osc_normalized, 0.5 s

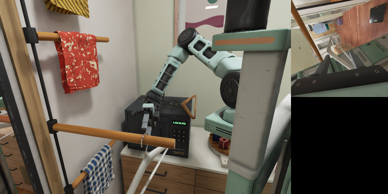R 495 77 60, -59 74 -33, 16 -29 -94, 60. Camera 66 432 388, 73 -61 -30, -65 -76 -4

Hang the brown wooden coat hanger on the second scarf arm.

[0.212, -0.448, 0.002, -0.384, -0.194, -0.387, -0.09]
